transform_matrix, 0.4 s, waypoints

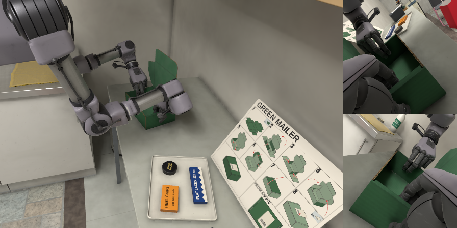R 446 -90 46, 3 24 -97, 3 97 24, 17, tips 15 31 124, 22 63 126, 5 63 125, -11 39 65, -27 38 60. L 446 131 45, 5 -16 -99, 3 99 -16, 9, tips 15 -37 124, 22 -61 123, 5 -61 123, -12 -44 57, -28 -40 51. Base. Camera -20 -855 722, 46 66 -59, 85 -53 7
right matrix: -0.999 0.030 0.028 0.446 0.036 0.970 0.240 -0.090 -0.020 0.241 -0.970 0.046; gripper: 0.017; thumb: 0.015 0.031 0.124; index: 0.022 0.063 0.126; middle: 0.005 0.063 0.125; ring: -0.011 0.039 0.065; little: -0.027 0.038 0.060
left matrix: -0.998 0.034 0.045 0.446 0.027 0.987 -0.160 0.131 -0.050 -0.159 -0.986 0.045; gripper: 0.009; thumb: 0.015 -0.037 0.124; index: 0.022 -0.061 0.123; middle: 0.005 -0.061 0.123; ring: -0.012 -0.044 0.057; little: -0.028 -0.040 0.051
base: 0.000 0.000 0.000

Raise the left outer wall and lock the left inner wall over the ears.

right matrix: -1.000 0.030 -0.004 0.437 0.029 0.973 0.230 -0.090 0.011 0.230 -0.973 0.034; ring: -0.011 0.040 0.073
left matrix: -1.000 0.018 0.000 0.438 0.018 0.987 -0.160 0.128 -0.003 -0.160 -0.987 0.024; gripper: 0.001; thumb: 0.016 -0.054 0.118; index: 0.022 -0.062 0.123; middle: 0.005 -0.062 0.123; ring: -0.012 -0.044 0.056; little: -0.028 -0.041 0.051
